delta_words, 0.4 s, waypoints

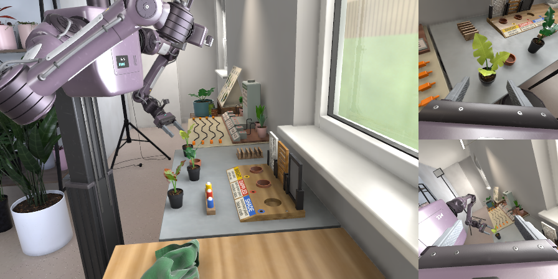R -54 -40 854, 7 7 99, 92 38 -10, 110. L -189 402 1447, 66 63 -41, -53 0 -85, 78. Base. Camera 522, -2 30 95, 100 5 0

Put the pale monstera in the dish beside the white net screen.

R right 0 tipaway 0 L right 11 down 38 near 6 tipaway 0
